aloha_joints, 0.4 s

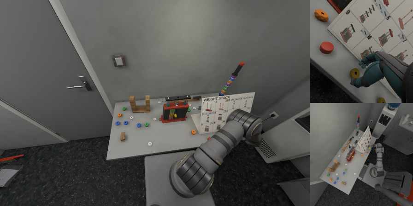R joints 57 61 -23 87 80 55 -130, 284 -415 30, 0 0 -100, 100 1 0, 44, tips 13 11 105, 18 68 105, 4 68 106. Torso joints 581. Base. Camera 17 149 791, 66 -8 -75, -12 -99 0
[0.990, 1.066, -0.408, 1.518, 1.399, 0.953, -2.263, 0.55, 0.013, 0.011, 0.105, 0.018, 0.068, 0.105, 0.004, 0.068, 0.106, 0.581, 0.000, 0.000, 0.000]

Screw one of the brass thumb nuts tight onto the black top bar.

[1.004, 1.105, -0.391, 1.497, 1.416, 0.939, -2.285, 0.36, 0.013, 0.018, 0.105, 0.018, 0.059, 0.105, 0.004, 0.060, 0.105, 0.581, 0.000, 0.000, 0.000]
